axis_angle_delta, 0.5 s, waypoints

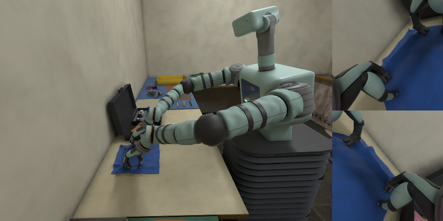R 673 -42 13, 2 0 -100, 99 11 2, 28, tips 13 19 105, 17 59 106, 4 60 105. L 666 129 13, 1 0 -100, -100 7 -1, 29, tips 12 -18 105, 17 -60 105, 3 -59 105. Base. Camera 491 771 548, 2 -93 -38, -100 -1 -4

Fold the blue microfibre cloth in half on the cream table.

right position: 0.1 0.0 -0.3; rotation: -0.20 -0.98 -0.04 0.1; gripper: 0.9; thumb: 0.0 1.0 0.0; index: 0.0 -1.1 0.0; middle: 0.0 -0.9 0.1
left position: 0.1 0.1 -0.3; rotation: 0.22 -0.97 0.04 0.2; gripper: 1.4; thumb: 0.1 -0.8 0.0; index: 0.0 0.8 0.0; middle: 0.0 0.9 0.0
base: 0.0 0.0 0.0
